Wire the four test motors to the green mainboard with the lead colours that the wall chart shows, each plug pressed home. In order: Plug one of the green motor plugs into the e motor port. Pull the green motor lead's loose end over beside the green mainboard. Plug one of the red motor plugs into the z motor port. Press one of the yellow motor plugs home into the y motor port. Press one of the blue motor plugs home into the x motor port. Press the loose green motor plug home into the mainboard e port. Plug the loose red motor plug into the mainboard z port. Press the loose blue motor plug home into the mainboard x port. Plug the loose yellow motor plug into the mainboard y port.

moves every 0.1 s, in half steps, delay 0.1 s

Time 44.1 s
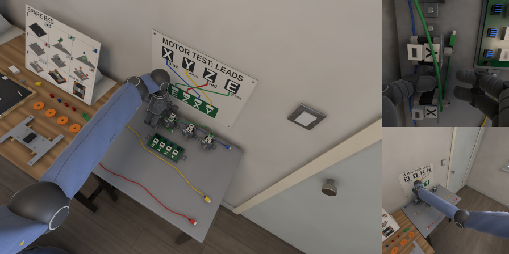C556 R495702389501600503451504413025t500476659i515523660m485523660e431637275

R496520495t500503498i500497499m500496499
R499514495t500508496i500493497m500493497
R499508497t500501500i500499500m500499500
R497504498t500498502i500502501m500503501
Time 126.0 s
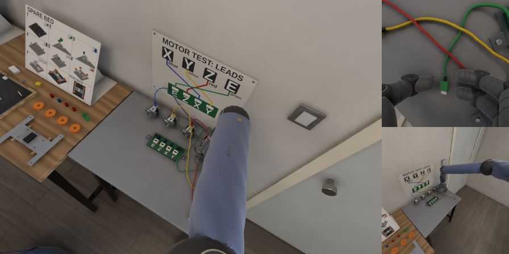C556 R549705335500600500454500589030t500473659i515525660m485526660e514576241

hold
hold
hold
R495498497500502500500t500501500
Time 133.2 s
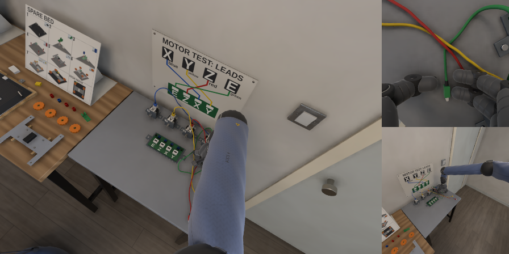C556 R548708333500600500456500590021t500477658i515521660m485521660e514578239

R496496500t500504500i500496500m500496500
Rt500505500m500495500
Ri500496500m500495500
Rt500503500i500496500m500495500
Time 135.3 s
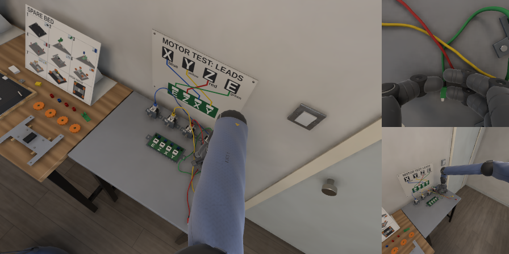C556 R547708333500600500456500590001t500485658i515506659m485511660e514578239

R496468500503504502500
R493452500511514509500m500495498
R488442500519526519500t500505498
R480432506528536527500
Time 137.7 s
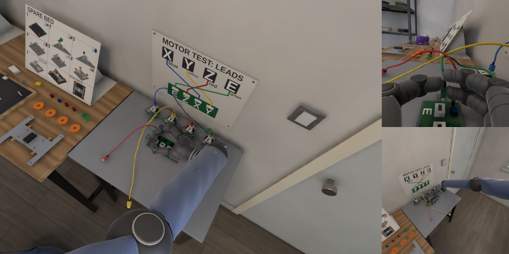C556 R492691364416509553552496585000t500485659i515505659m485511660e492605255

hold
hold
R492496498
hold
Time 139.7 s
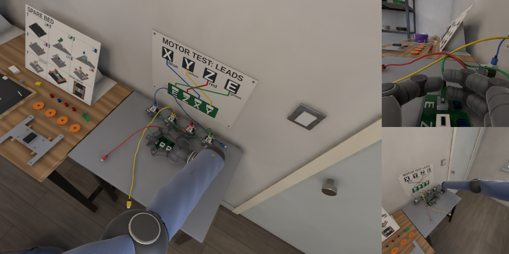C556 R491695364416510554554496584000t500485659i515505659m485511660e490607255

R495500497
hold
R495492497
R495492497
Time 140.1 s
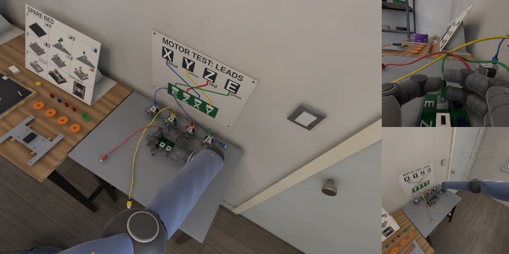C556 R491696364416510554554496584000t500485659i515505659m485511660e490607255

hold
hold
hold
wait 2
R495494497
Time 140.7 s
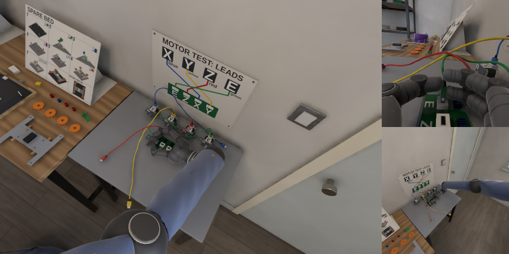C556 R491695364416510554554496584000t500485659i515505659m485511660e490607255

R495492497
hold
hold
R496494495
hold
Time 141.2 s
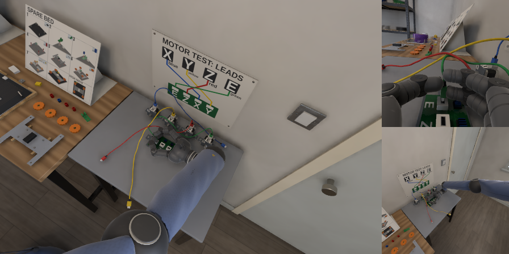C556 R491695364416510554554496584000t500485659i515505659m485511660e491607254

R495496497
R494498499
R495500497
R495500497
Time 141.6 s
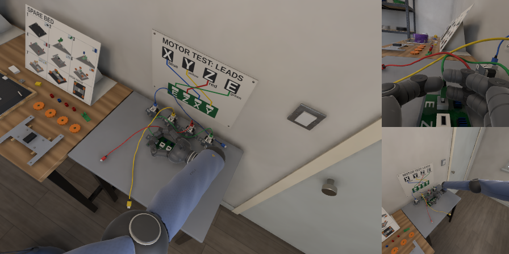C556 R491695364416510554554496584000t500485659i515505659m485511661e490607255

R495500497
R495502497
R495494497
hold
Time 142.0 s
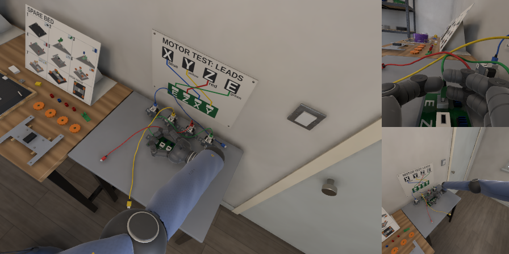C556 R492696364416510554554496584000t500485659i515505659m485511661e490608255

hold
hold
hold
hold
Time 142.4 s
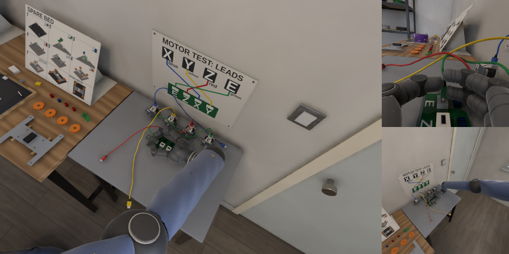C556 R492696364416510554554496584000t500485659i515505659m485511661e490607255

hold
R495498497t500510495i500494497m500491496
R495502497t500515490i500489493m500486492
R495506497t500518488i500486491m500483490
R495508497t500518488
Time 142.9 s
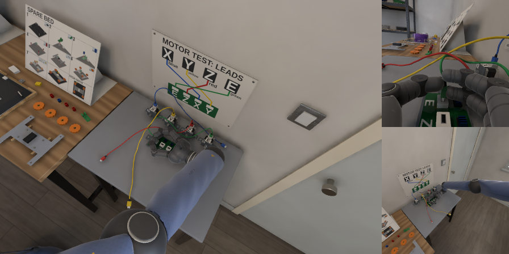C556 R492696364416510554554496584000t500486658i515503659m485511660e490608255

R495512497
R495516497i500488492
R496520495t500519488m500483491
R497520493
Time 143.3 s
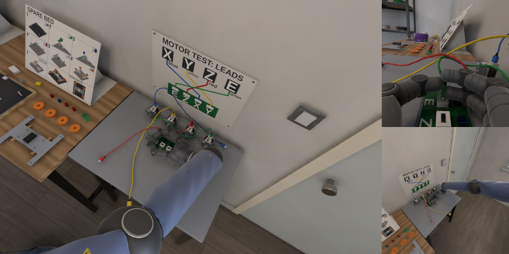C556 R491697364416510554554496584000t500487658i515502659m485510660e488608257

R497522493
hold
R495520492
hold
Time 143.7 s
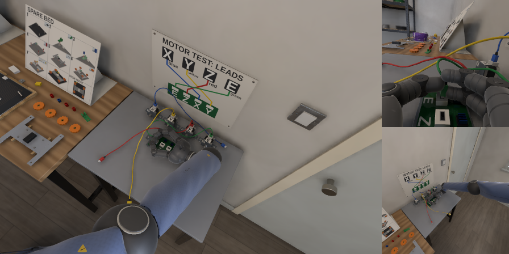C556 R491698364416511554554496584000t500487658i515503659m485510660e487609258

hold
R495520492499500502500
R494518491500500500500
R495516490505500496500
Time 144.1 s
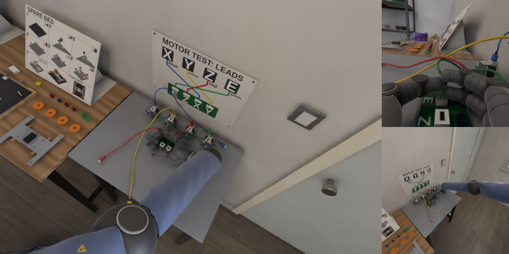C556 R492698364417511554554496584000t500487658i515503659m485510660e487609258

R493514489509500494500
R493514489510498492500
R493514489510498492500
R493516489507500493500
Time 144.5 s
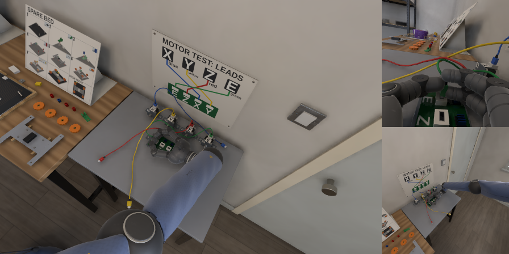C556 R491698364417512554553487584000t500487658i515503659m485509660e490608255

R493518489505500496500
R493520489
R495522490
R495524490
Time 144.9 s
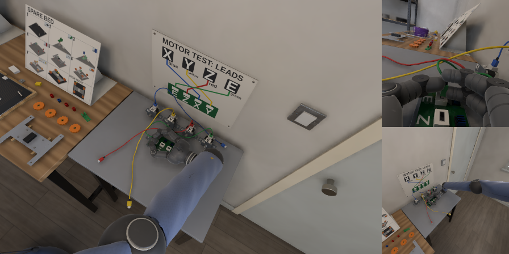C556 R491698364417512555553484583000t500488658i515503659m485510660e490608254

R495526490
hold
hold
R494518491
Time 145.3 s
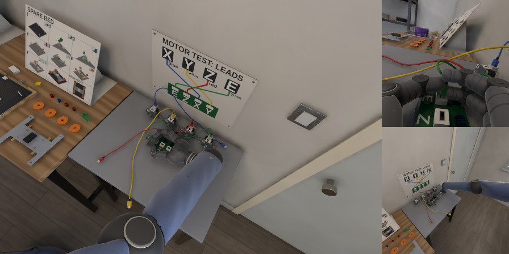C556 R491698364417513555553483583000t500488658i515504659m485510660e490609254

R495510492
R494506494e491506506
R494502494e490504508
R494500494
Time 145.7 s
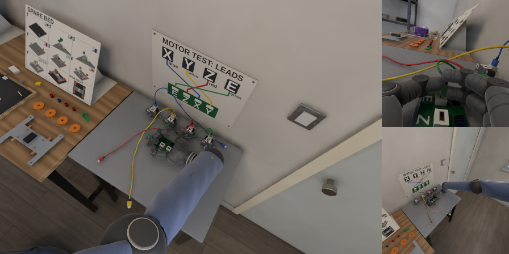C556 R491698364417513555553484583000t500488658i515504659m485509660e491608254

hold
hold
Rt500515491i500488493m500486492
R497502493t500512493i500491495m500488494
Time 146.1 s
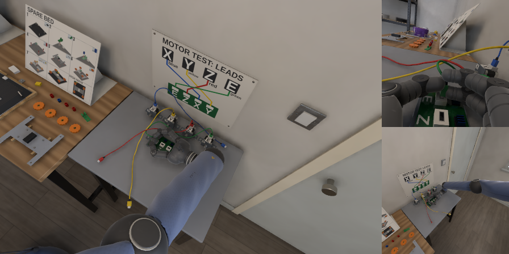C556 R491698364417512555553484583000t500488658i515504659m485510660e491608253

Rt500510494i500492496m500490495
R498502492t500509495i500493496
R498504492t500508495i500493496m500491496
R500504493t500508495i500494496m500492496
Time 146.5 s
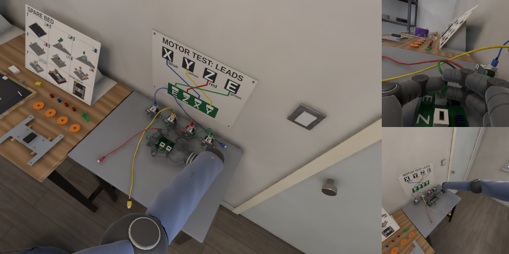C556 R491698364417512555553484583000t500487659i515505660m485510661e491608253

Rt500507496
hold
R498504492i500494497
Rt500507496m500493496
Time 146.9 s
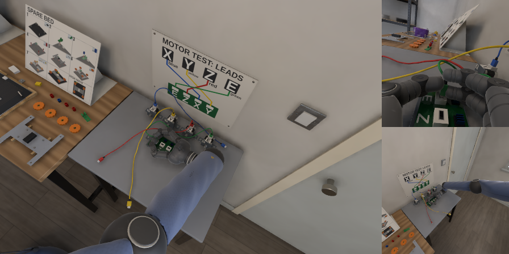C556 R492698364417512555553484583000t500487659i515505661m485510661e491608254

hold
hold
R501504491
R502506489
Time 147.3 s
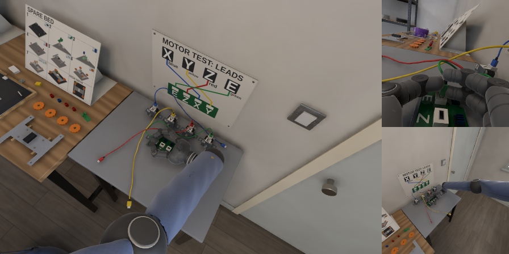C556 R492698364417512555553484583000t500486659i515505661m485510661e491608254

R502506489
R502506489
hold
hold
R501506491494502491500
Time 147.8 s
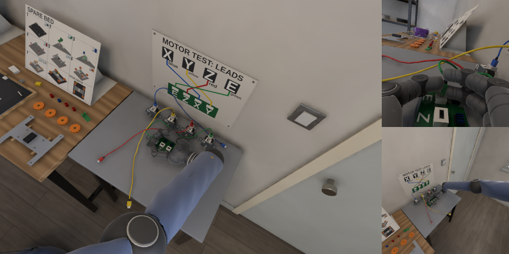C556 R492698363417512554553484584000t500486660i515505661m485510662e490608254

R498504492491502485500
R495504492488500481500
R494504494488498481500
R491504495488498481500
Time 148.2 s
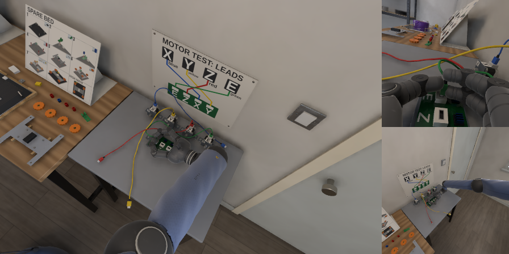C556 R492698364419522554552484584000t500486660i515505661m485510662e494607249

R491504495490500482500e510508476
R494504494
hold
hold
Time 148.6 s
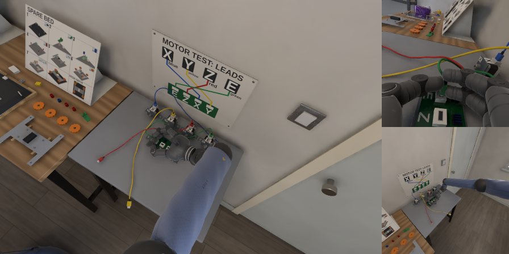C556 R491698364422534553550483585000t500486660i515504660m485510662e497608243

R494504494t500509495i500493497m500491495
Rt500515491i500489494m500487492
R495506492t500520486i500485491m500482489
R495510492i500485491
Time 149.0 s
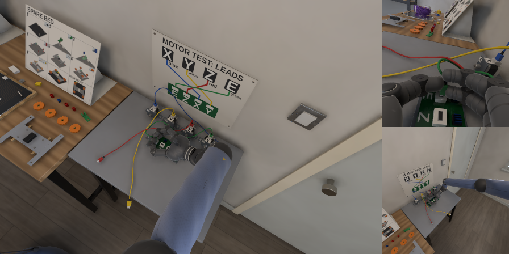C556 R491698364422533553550483585000t500487660i515504659m485510662e498608242

R494514491502500504500
R495516490505500508500
R495520490507500511500
R497522489507500511500
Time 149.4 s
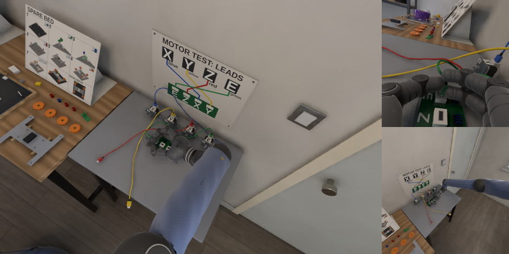C556 R491698364420526554551482584000t500487659i515504659m485510661e495607248

R497524489506500513500
R496526488506498513500
R496528488507498511500
R496530488505498510500
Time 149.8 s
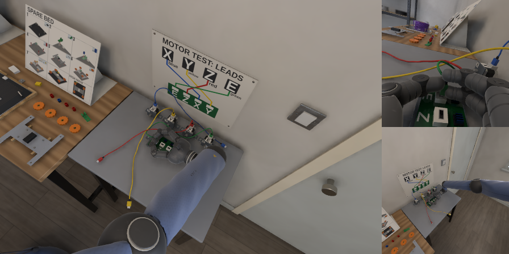C556 R492698363418517555552481583000t500487659i515504660m485510661e491607254

R494528487503500507500
hold
hold
R494518491
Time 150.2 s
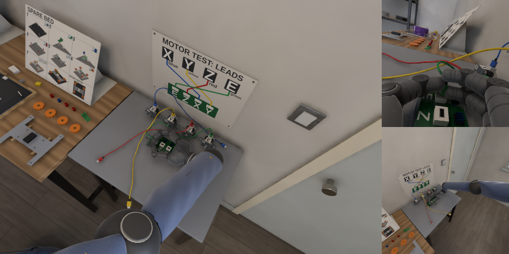C556 R492698363418512555553480583000t500488659i515504660m485510661e488609256

R494508494e491506506
R495500497
R495494497t500518487
R493492496t500513491i500492494m500489493
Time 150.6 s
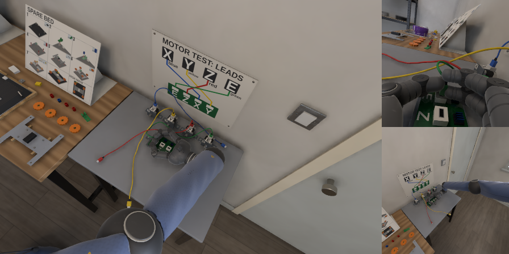C556 R492698363418513556553481583000t500487659i515504659m485509661e489609256

Rt500501497i500505499m500501497
Rt500493500i500514500m500509499
R493494496t500492500i500514501m500510499
Rt500493500i500513501m500509500
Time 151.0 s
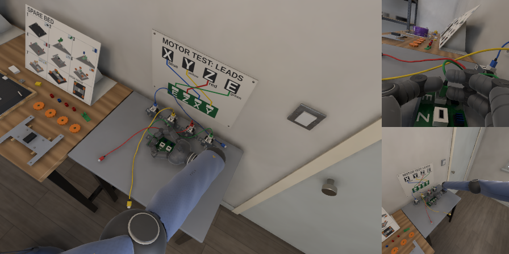C556 R492697363418512555553481583011t500482659i515515659m485516660e490608255

Rt500497500i500505501m500504501
Rt500500499
Rt500501500i500499500m500499500
hold
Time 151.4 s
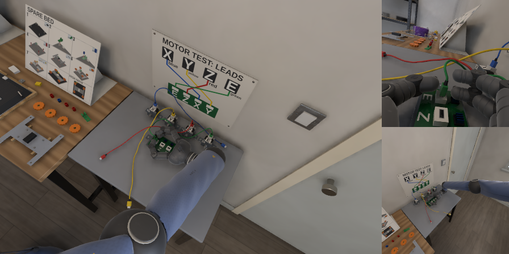C556 R492697363417512555553481583018t500479658i515520660m485520660e490608255

R495496497500500500500
hold
hold
hold
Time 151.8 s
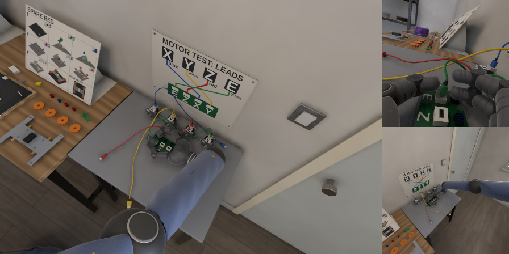C556 R492697363417512555552481583017t500479659i515519660m485519660e490608255

hold
hold
R494492499490502494500
R493490500480502490500
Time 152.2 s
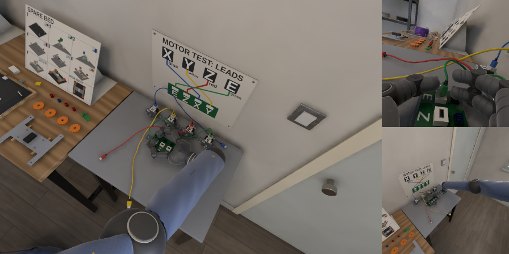C556 R492698363417513555552482583017t500480659i515519660m485519660e490608255

R493488500475500487500e517484492
R491492499478500486500e521490478
R494492499485500491500e516492482
Re502494501
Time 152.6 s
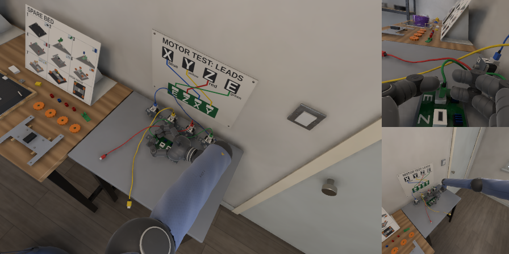C556 R492697364420529552552491585017t500480659i515519660m485519660e495606250

hold
Rt500504500i500496500m500496500
Rt500505500i500495500m500495500
R493494496i500495500m500495500
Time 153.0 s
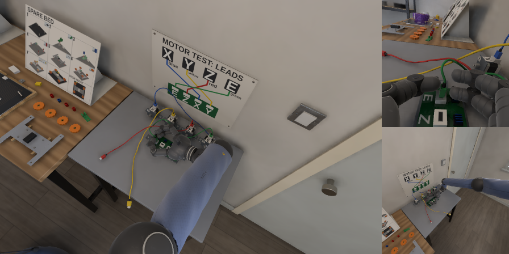C556 R492697364420530552552492585013t500482659i515517660m485517660e495606249

Rt500504500i500495500m500495500
Rt500499500i500495500m500495500
Ri500495500m500495500
Ri500495500m500495500
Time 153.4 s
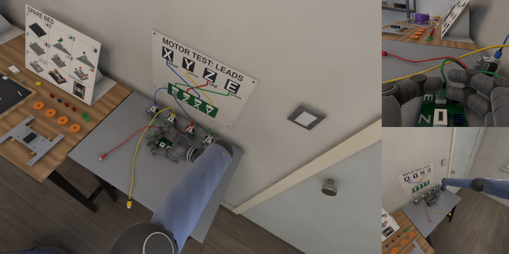C556 R492697364420530552552492585005t500483659i515511660m485511660e495606249

Ri500495500m500501500
Ri500495500m500501500
Ri500495500
Rt500503499i500500499m500497499
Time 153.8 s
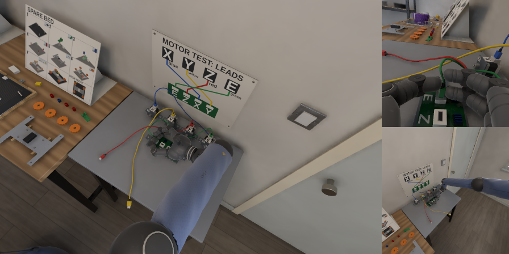C556 R492697364420530552552492585003t500483659i515506660m485511660e495606249

Rt500505498i500499498m500495498
hold
Rt500503499
Rt500503499i500499500
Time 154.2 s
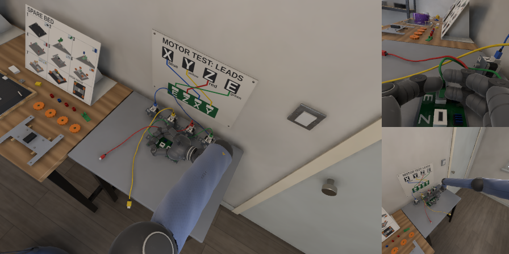C556 R492697364420530552552492585000t500485658i515505659m485509660e495606249

hold
hold
hold
Rt500504498
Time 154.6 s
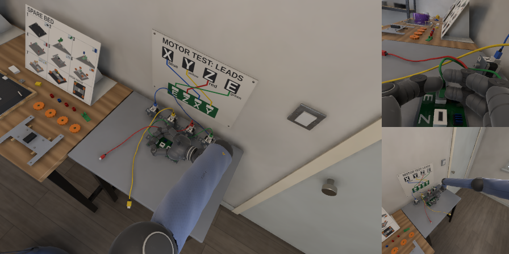C556 R492697364420530552552492585000t500485659i515505660m485509660e495606249

R491494495
R491492495i500498499
Rm500495498
Rt500504498
Ri500498499
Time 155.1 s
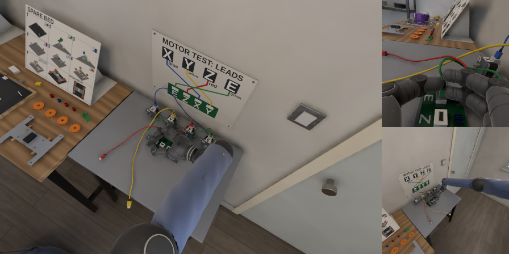C556 R492697364420530552552492585000t500485658i515505659m485510660e495606249

R490494496t500507497i500496498m500493497
Rt500512493i500492495m500488494
R491496495t500518488i500487491m500483490
R493500493503500502500t500518488e498496508
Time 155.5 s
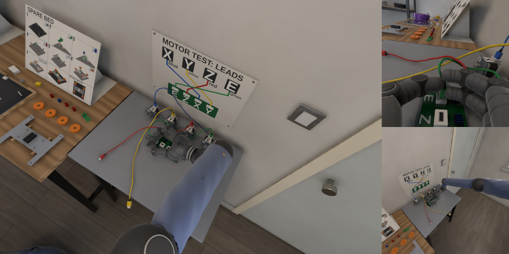C556 R492697364420530552552491585000t500487658i515504659m485509660e495606249

R494504491507500504500i500487492m500483490
R493508489509500505500
R493512489510502506500m500482490
R492516486514500508500
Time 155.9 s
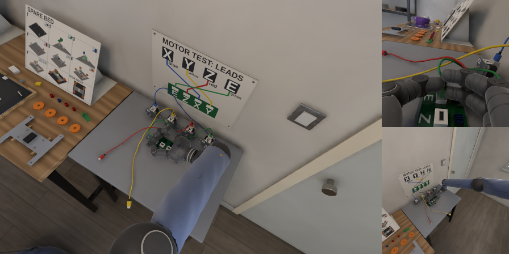C556 R492697363419524553552488585000t500487658i515504659m485509660e495606249

R492520486514500508500
R492522486512500507500
R492524486510500506500
R492524486506500506500
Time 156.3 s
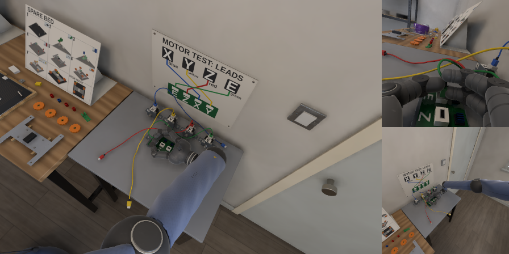C556 R492697363418515555552482583000t500488658i515504659m485510660e492607253

R492522486
hold
hold
R493512489
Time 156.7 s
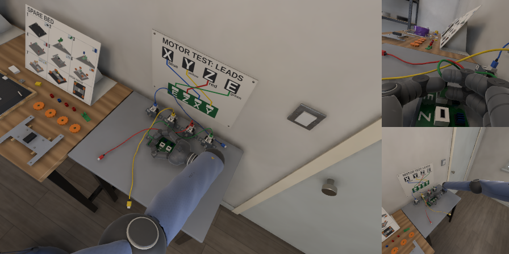C556 R492698363417513555552481583000t500488658i515504659m485510660e491608254

R493504493
R493498496
R493494496m500482490
R493494496t500511492i500493495m500489493
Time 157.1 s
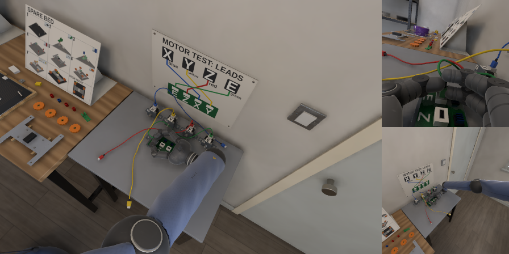C556 R492697363417513555552482583000t500488658i515504659m485509660e492608252

Rt500500498i500506499m500500497
Rt500493501i500514501m500509499
Rt500491501i500515501m500510500
Rt500492502i500512502m500509501
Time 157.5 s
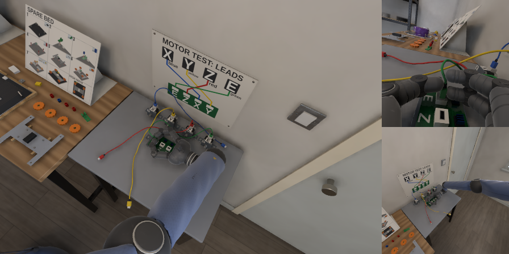C556 R492697363417512555552482583007t500484658i515512659m485514659e492608252

Rt500497501i500505501m500504501
Ri500501500m500500501
Rm500499500
hold
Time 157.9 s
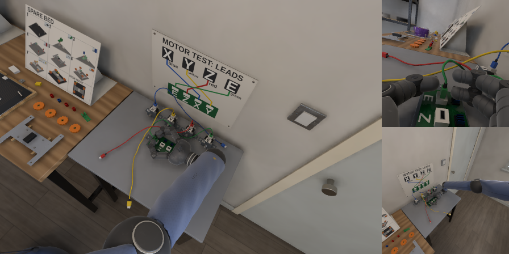C556 R492697363417512555552482583018t500479659i515520660m485519660e492608252

hold
hold
Rt500500499
hold
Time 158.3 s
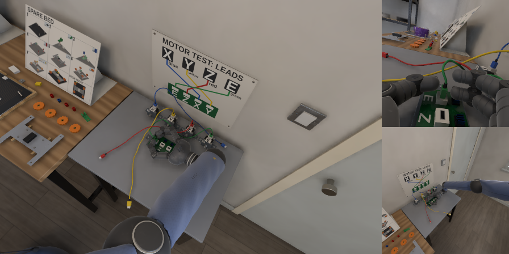C556 R492697363417512555552482583018t500479659i515520660m485519660e492608252

R497496498
hold
hold
hold
R509492485
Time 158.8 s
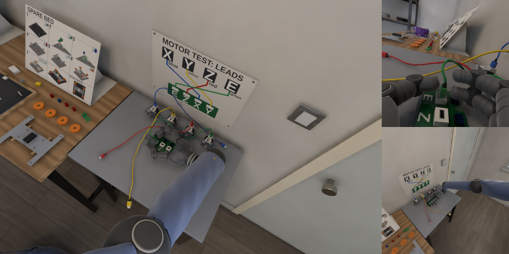C556 R492697363417512555552482583018t500479658i515520660m485519660e492608252

R525486471499500497500
R535470454498500487500
R532458444499498478500t500496500i500504500m500505500
R513462452500498477500t500494500i500506500m500506500
